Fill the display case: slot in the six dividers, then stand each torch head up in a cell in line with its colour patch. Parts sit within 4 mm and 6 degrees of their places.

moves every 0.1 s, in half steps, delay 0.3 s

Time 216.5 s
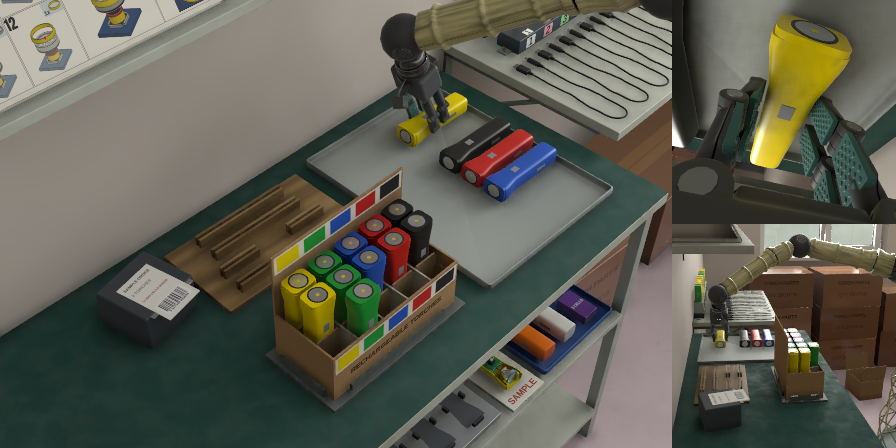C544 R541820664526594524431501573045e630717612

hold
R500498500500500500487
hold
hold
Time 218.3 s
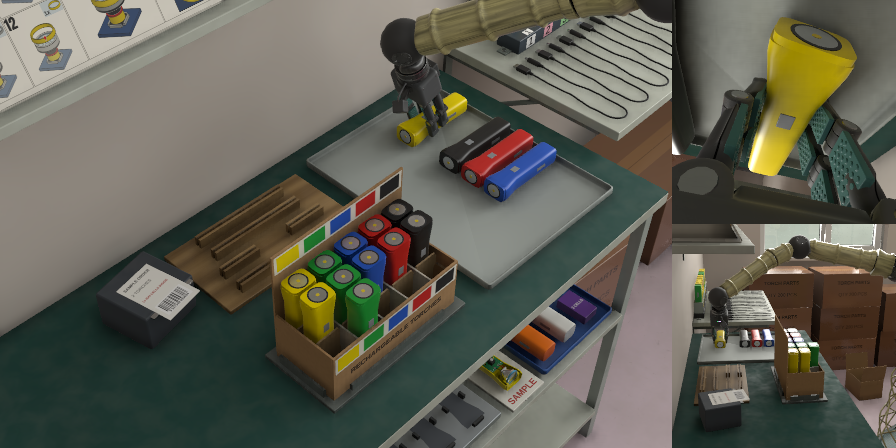C544 R541821664526594524431501572039e630718613

R503422476501504506500
R508430442500512518500e561438518
R514448409501520529500e586438528
R517458390500524536500e595440528
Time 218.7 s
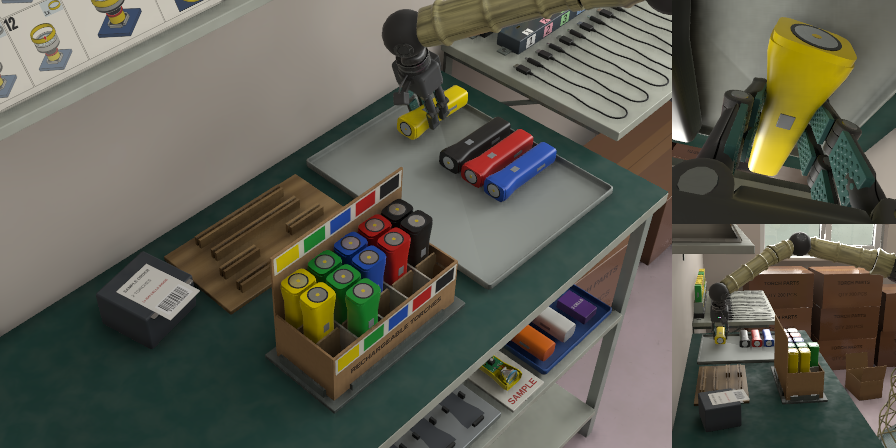C544 R541814663525594524431499573040e632713613

R516462379500524538500e592444522
R516464375500526538500e585452517
R518464374500526538500e577456510
R519466375500526540500e568462505
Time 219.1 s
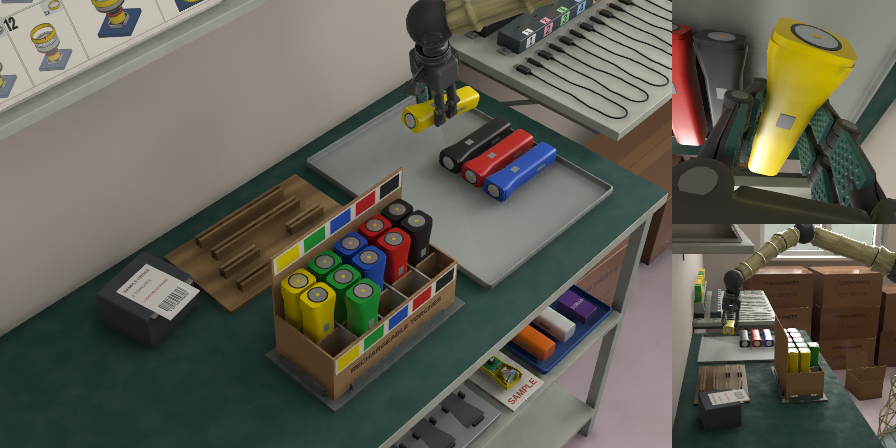C544 R544802647509597524442486580040e648699618

R519466375502526539500e557466502
R517466376501526538500e541468497
R517466376500526538500e530470493
R517464376500526540500e518474491
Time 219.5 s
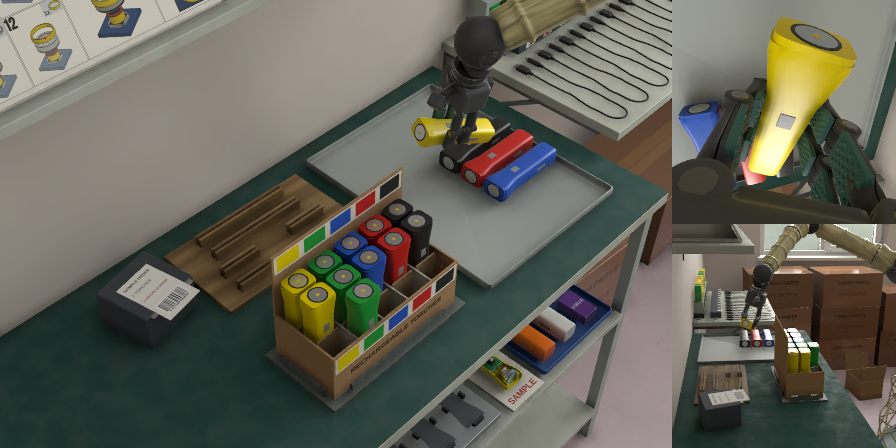C544 R548795620484595525465471589040e665689620

R519464375502526539500e503478489
R518466378502524539500e484482486
R516466379500524540500e468484481
R516466379500526540500e446482474
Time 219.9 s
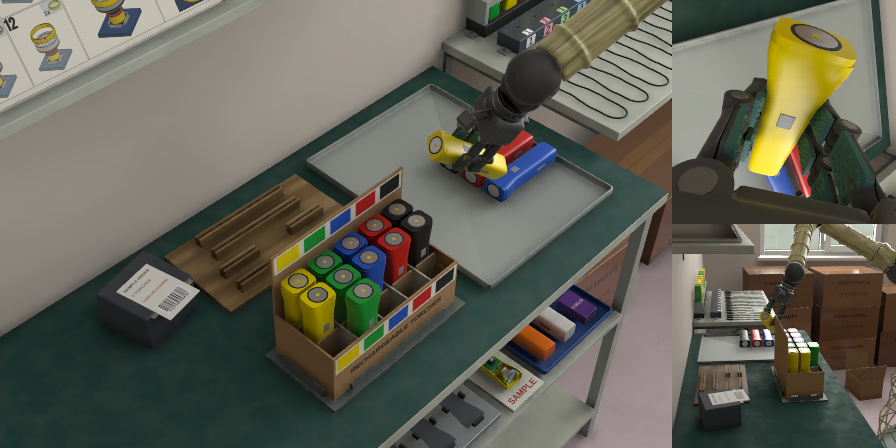C544 R552788594463587532493463593040e672683619

R516466379501526538500e423478459
R505470378501526538500e396474441
R493474378500524536500e376474420
R473480381501522533500e362478402
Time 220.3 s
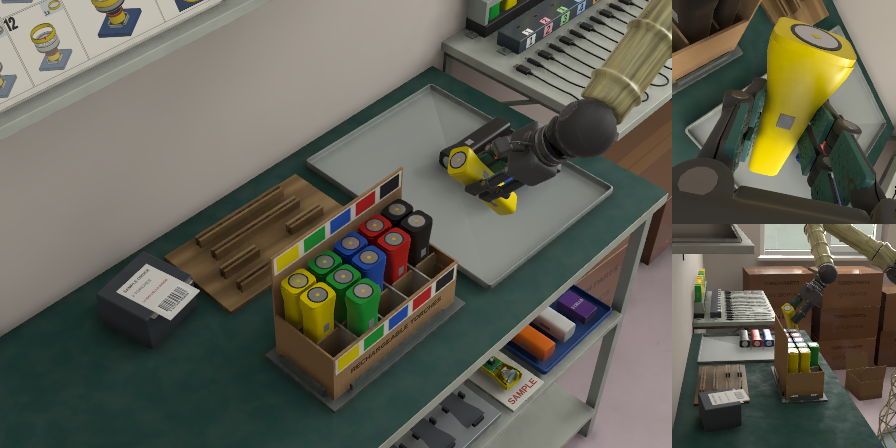C544 R557780568445573541522464591040e665679614

R455486386501518529500e358488391
R435492392503514523500e367500391
R424498400501512520500e382510392
R416502406500510518500e395518397
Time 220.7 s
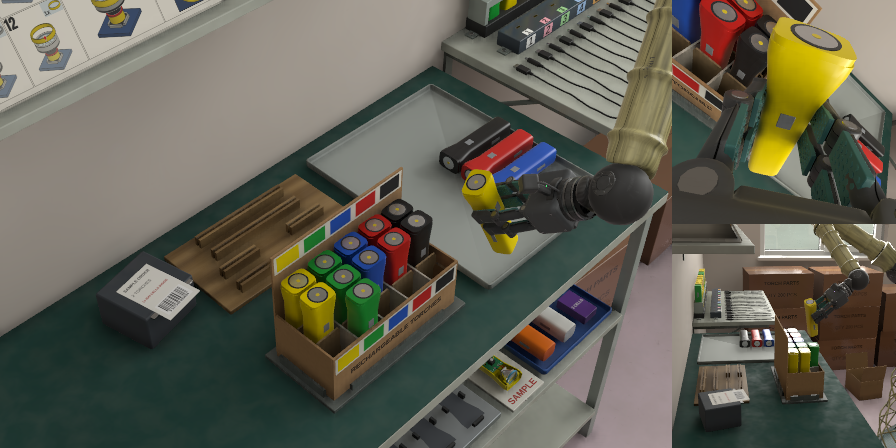C544 R556774542436556553546473585040e640673598

R411502411501510515500e405522398
R410504409501508515500e415526400
R410504409501508515500e424530400
R411502411501508515500e431534401
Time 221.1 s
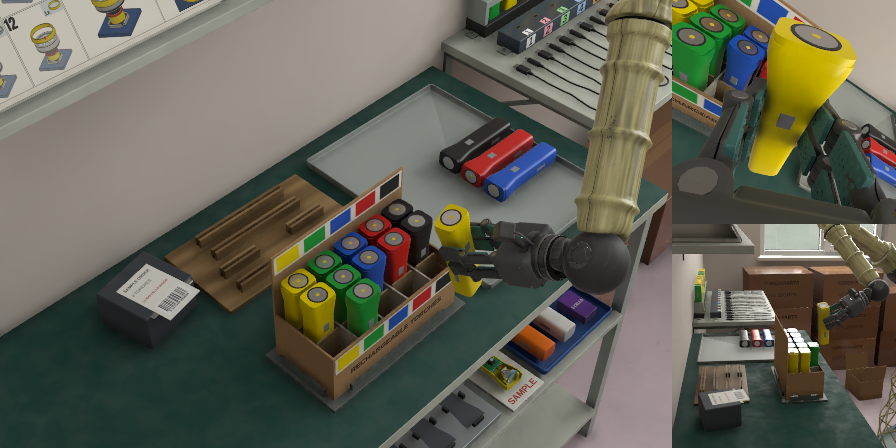C544 R540773519434545560558480579040e614675574

R411502415500508513500e438536401
R409502428500506513500e448536412
R412502451502506513500e460534431
R422500497503504510500e478526471
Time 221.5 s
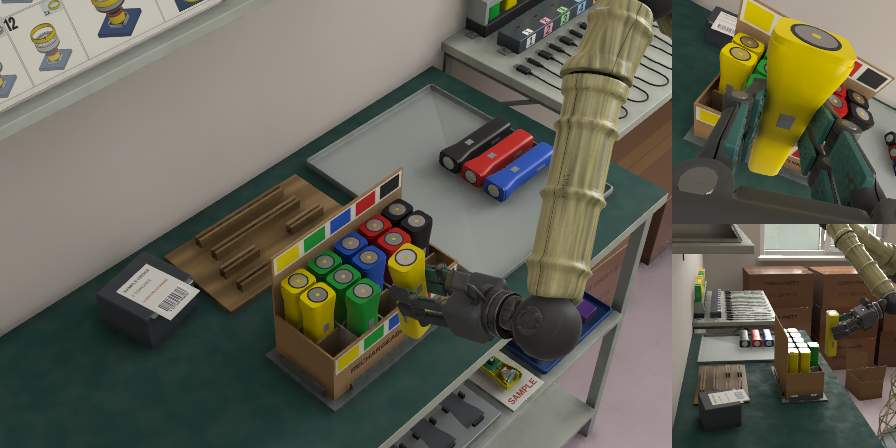C544 R521774499434538565566487574040e597681551

R435498540501500506500e496514509
R455498557e506504529
R473496548e507502528
R489496526500500500500e506500517
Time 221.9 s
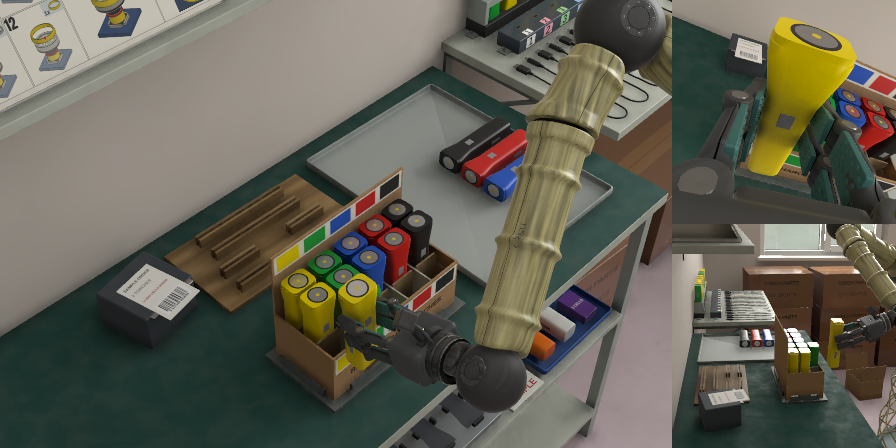C544 R503775488435532569571492570040e588689536

hold
R500498504
hold
hold
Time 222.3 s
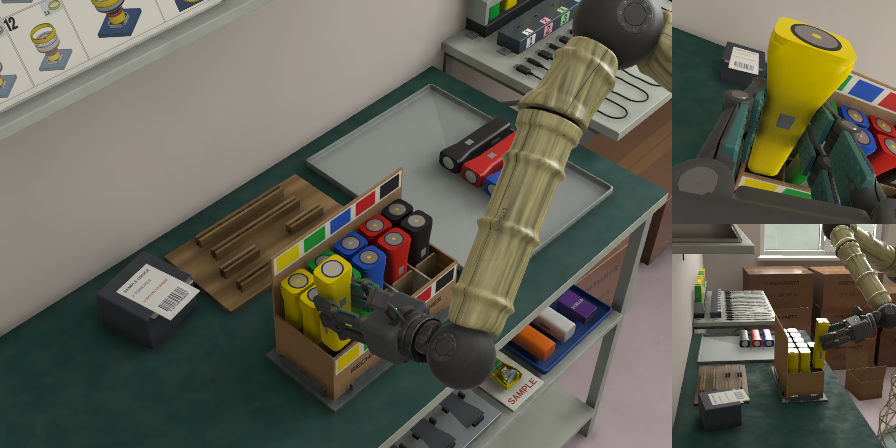C544 R496775497434531569570493571040e589690541

hold
R503500501
hold
R501500502
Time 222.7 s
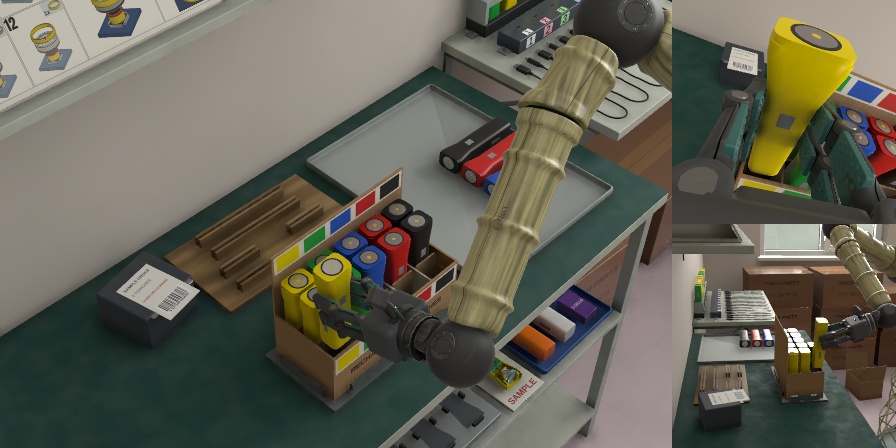C544 R496775497434531569570493571040e589690541

hold
hold
hold
R497504508
R497508515501500502500
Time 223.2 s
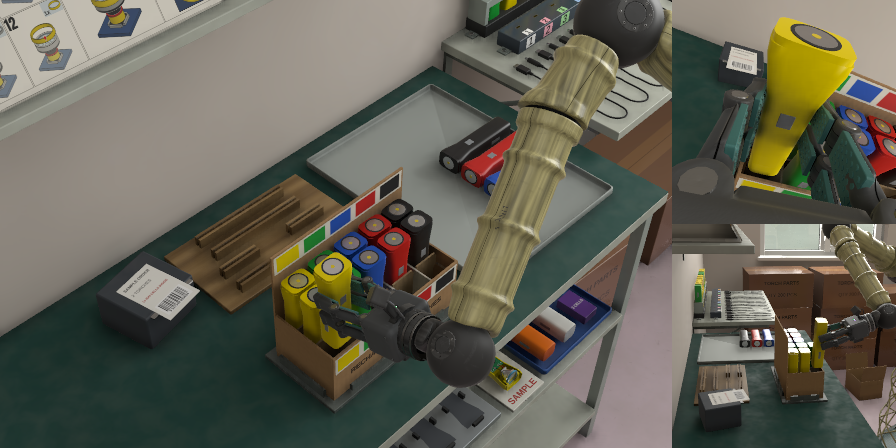C544 R496775498434531569570493571040e589690541

R497514513
R501516502
R504514494
R507512492
R504522495499500498500
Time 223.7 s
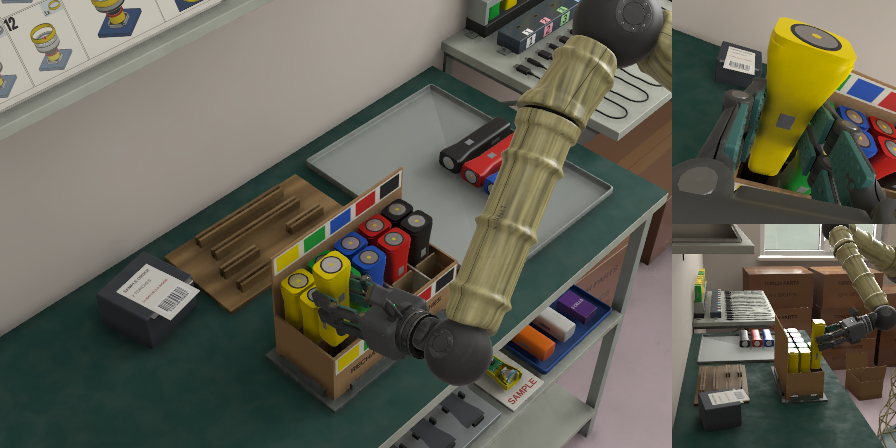C544 R496777500434530569571493571040e589690542

R500532500
R497544504497500499500e488532506
R498552505494500501500
R505554509491500505500
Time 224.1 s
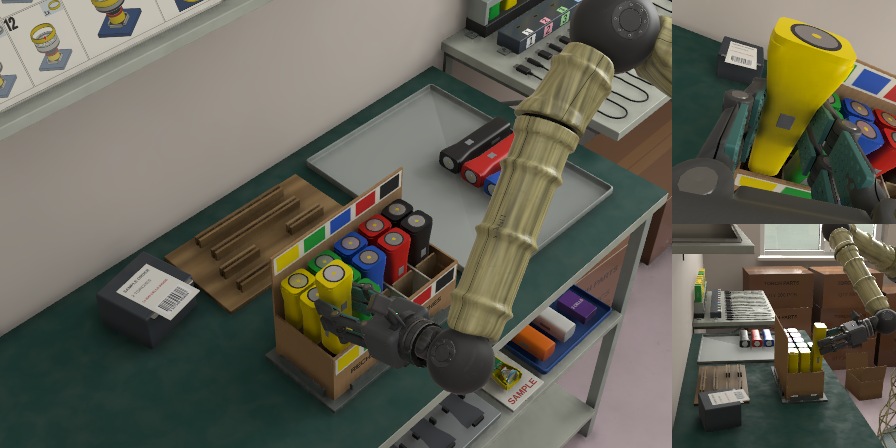C544 R496780499434531569570493571040e587692541

R509548509490500507500
R506528504
R503508501
hold
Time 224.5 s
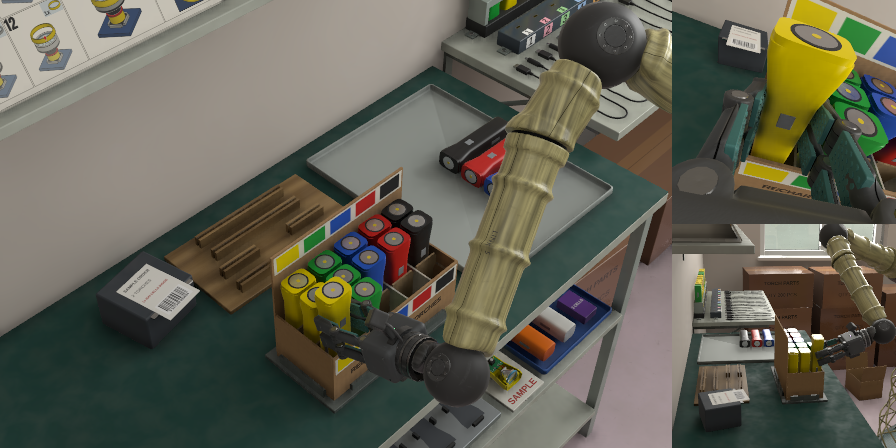C544 R496791500434533568571497571040e585699542

hold
hold
hold
R500500500501500502510
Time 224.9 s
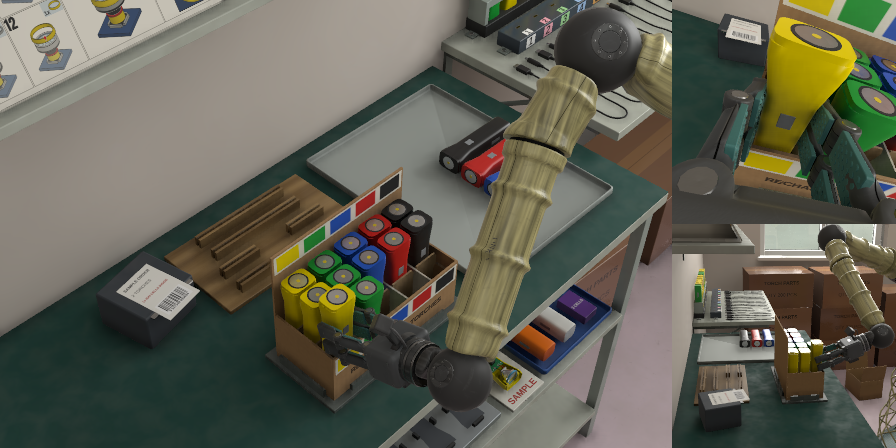C544 R497795501433533567571500571040e584701543

R500500500501500502505
R500500500500500500500
hold
R502498499500500500506
hold
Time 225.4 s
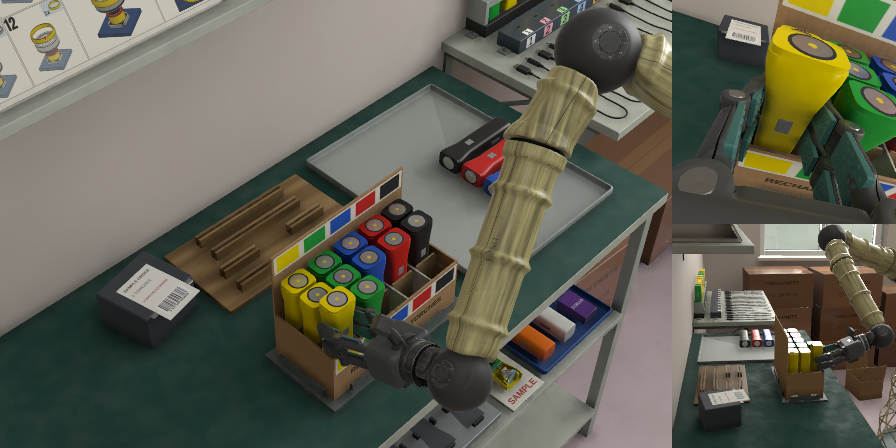C544 R497795501433533567571500571048e584702543

hold
hold
hold
hold
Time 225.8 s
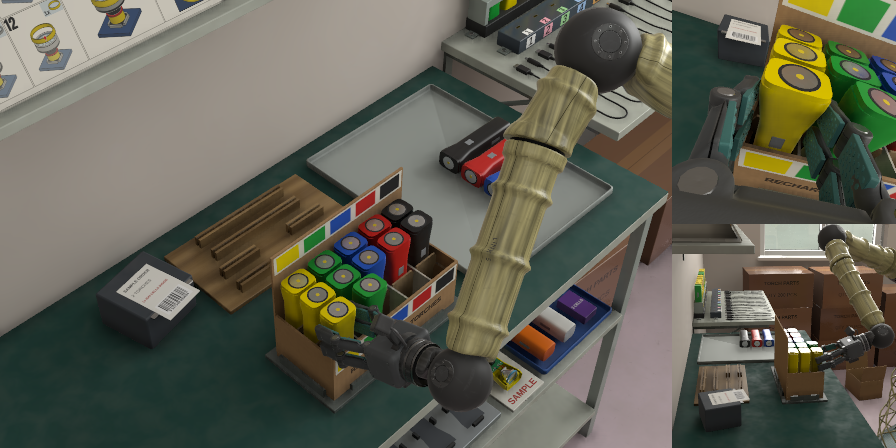C544 R497795501433533567571500571054e584701543

R502484495e503494501
R503468489e506486504
R508454485
R511450483
R513444482
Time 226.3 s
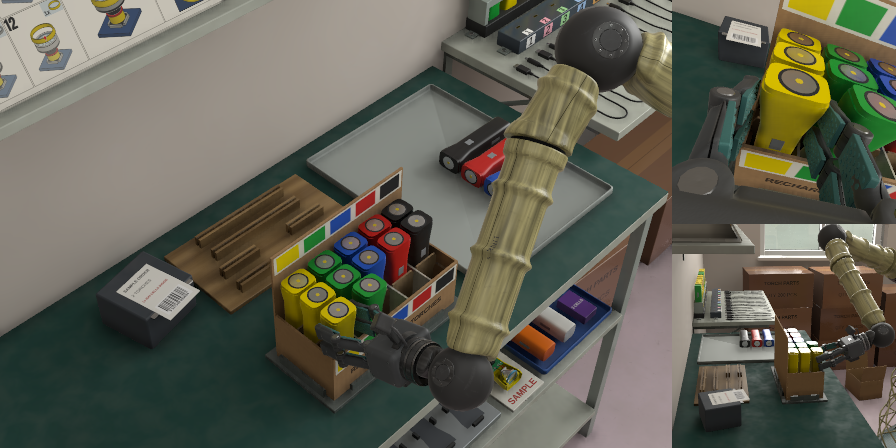C544 R497793500433533567571500571054e585701543

R519442484e518462504
R531446491500496496500e524460517
R545456504501492488500e534456534
R563472535500486478500e551452568
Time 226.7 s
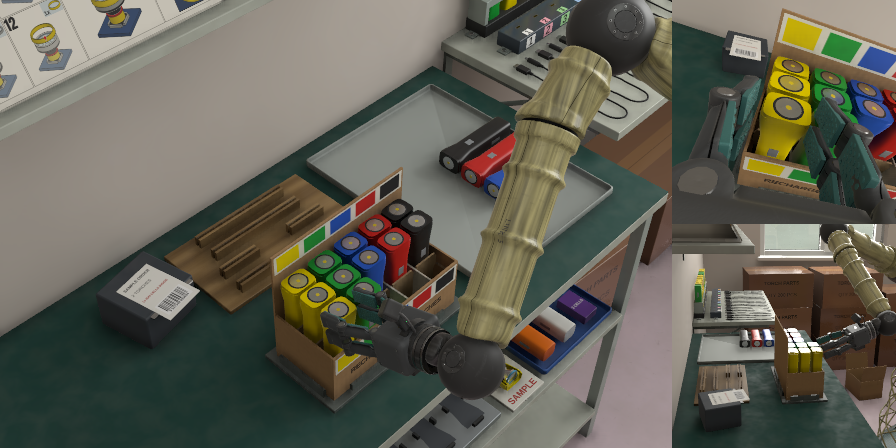C544 R499783497433533567571500571054e587694543

R579490565500480469500e571454603
R587500586499474462500e588458623
R589504594498472461500e603466629
R587504595498474461500e611472628
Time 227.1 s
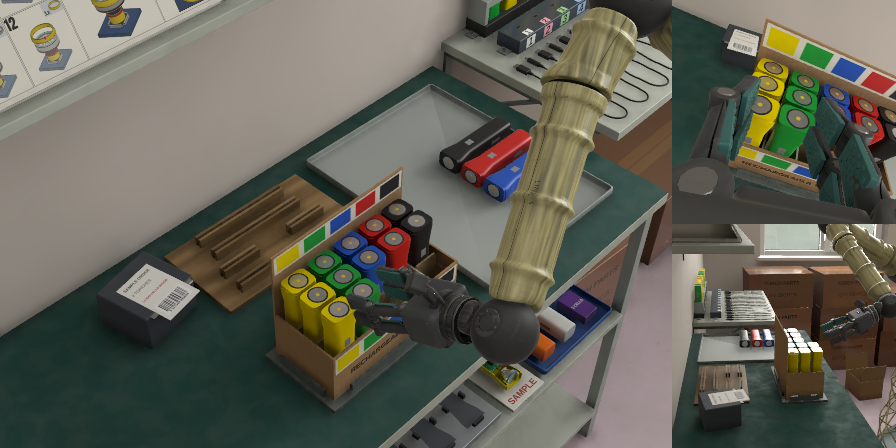C544 R511774501432541561564492576054e595685551

R590506596499474458500e619482621
R590506596499474458500e625488616
R589508598499472458491e629498607
R583512601499472458500e629508598
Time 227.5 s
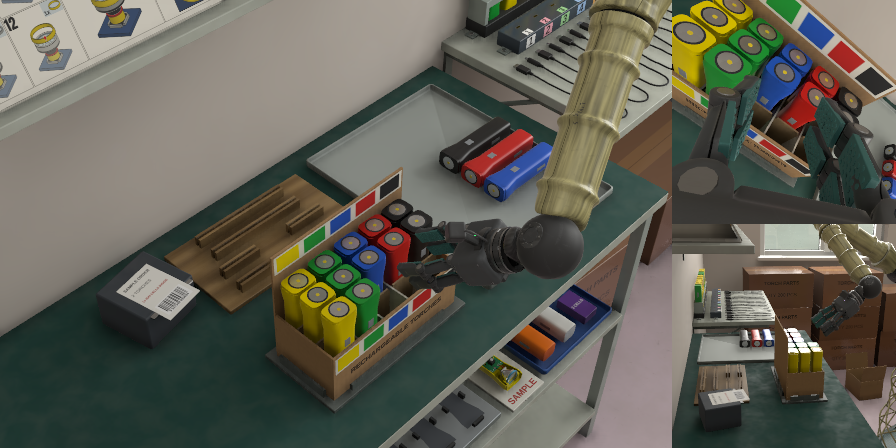C544 R530774520436560547543477587054e615677578

R577518602499472458500e624518587
R570526606499472458500e614528576
R565532608500472457500e602536567
R555540611500474457500e586540557
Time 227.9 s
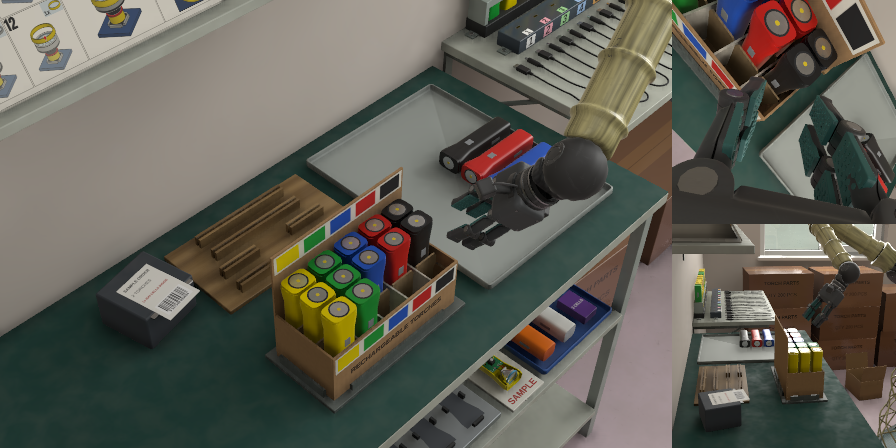C544 R548777542448578535515468594045e642676602

R547546613499474458500e569542546
R542548613499474458500e553542538
R542550613501474459500e540540529
R541550614501472459500e527536522
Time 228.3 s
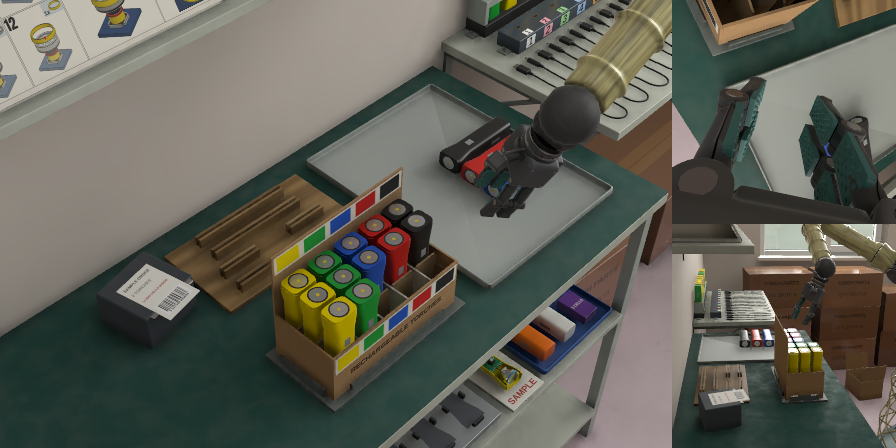C544 R561784565468591526485468594045e664684617

R541550614501472459500e518530518
R542550616501474459500e506526512
R542550616501474459500e496524509
R539546610502474461500e487520505
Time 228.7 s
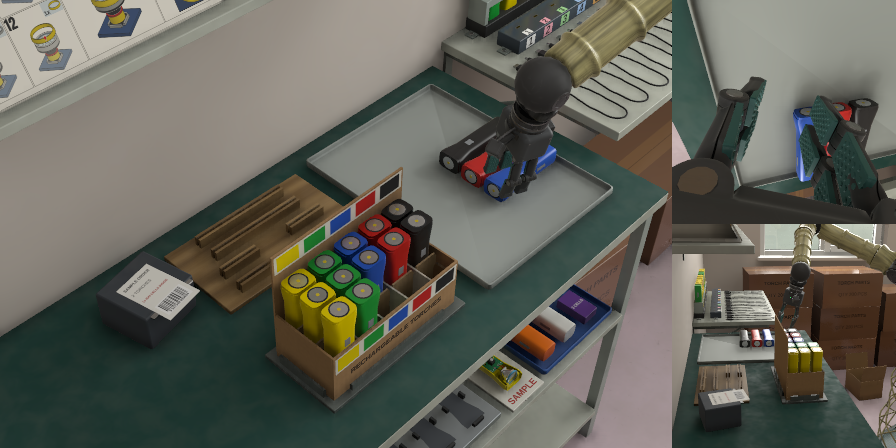C544 R569794590492597521458477588045e674693624

R536542601501476463500e479518502
R528532576501482472500
R518520547502488481500
R509508522
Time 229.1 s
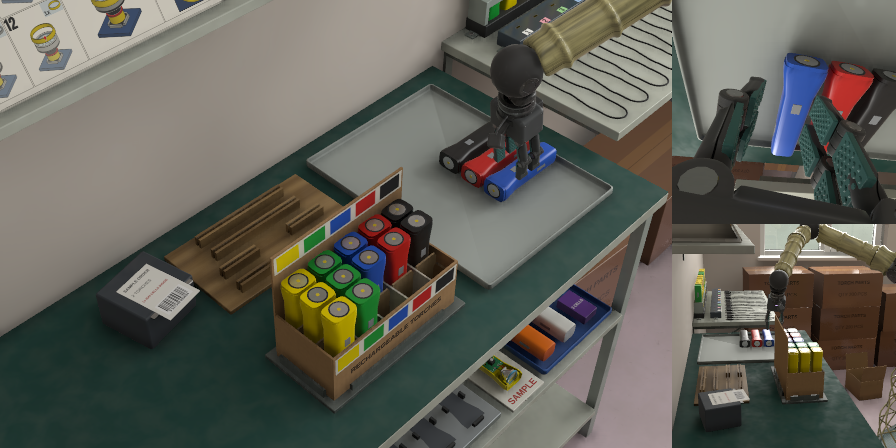C544 R578805614516596522437493577045e675698627

hold
hold
hold
hold
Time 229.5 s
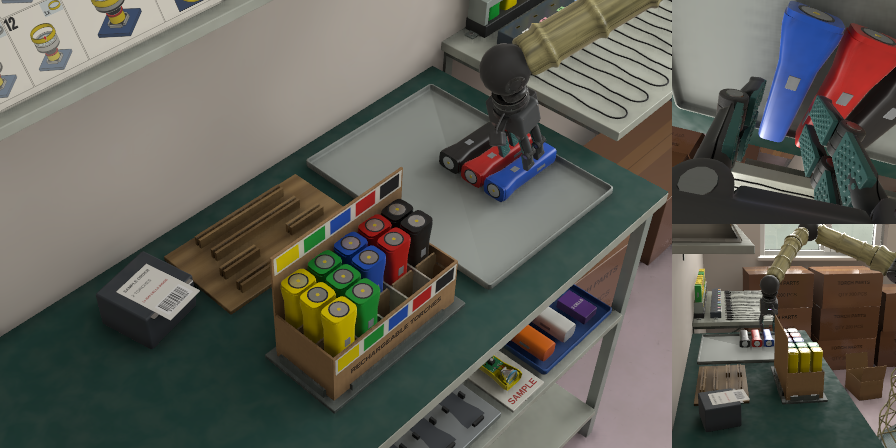C544 R581809623525594523431501572045e672700627

hold
R499498498
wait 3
R499514498
R499530498
R499542498e486518503
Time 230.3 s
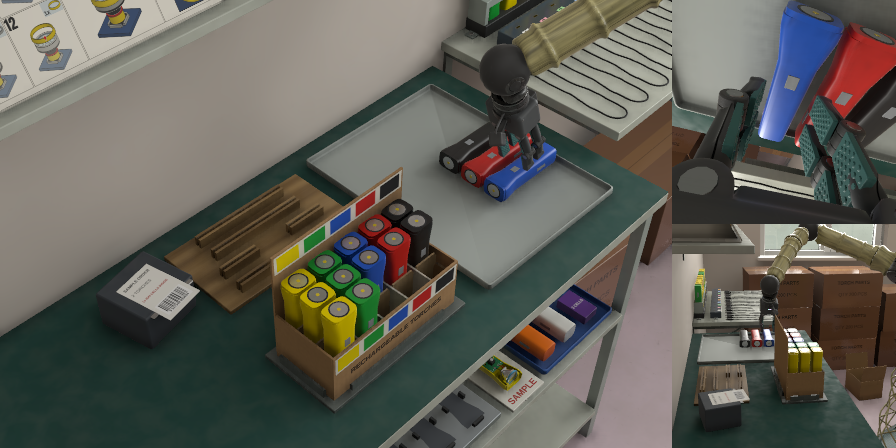C544 R581809623525594524431500572045e672700626

R499546498
R502542499
R500532500
R499516498
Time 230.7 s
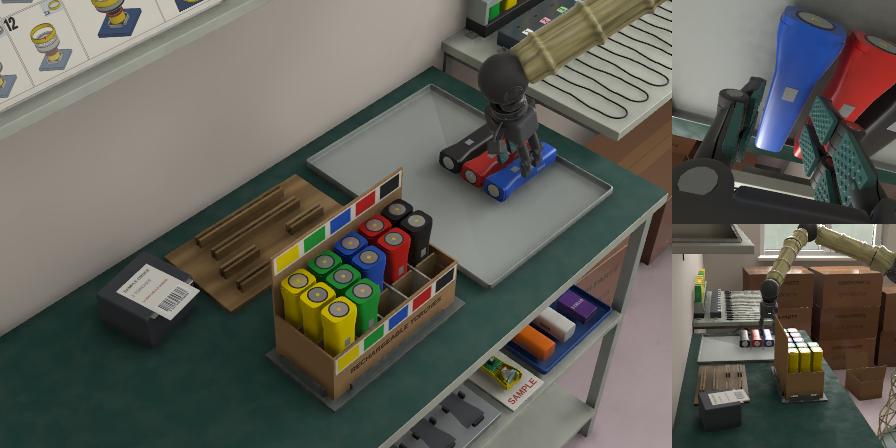C544 R581814623526594524431500573045e669702627

R499504498
hold
R502500499500500500487
hold
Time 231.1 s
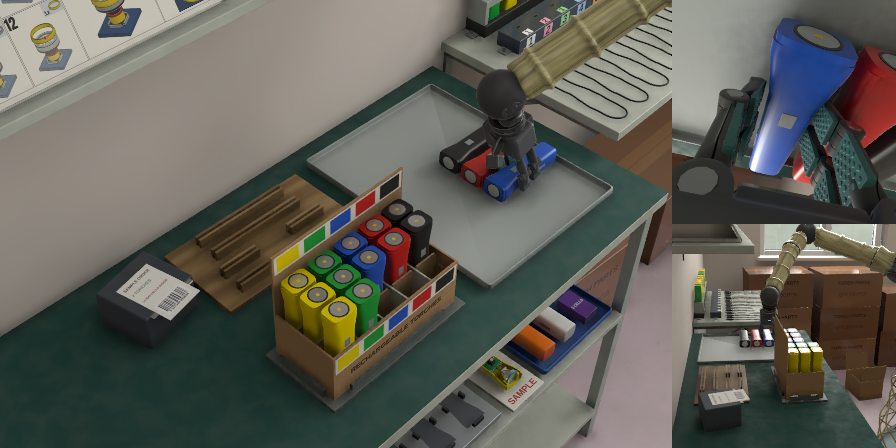C544 R581821622525594524431500573045e667704626

hold
hold
hold
hold
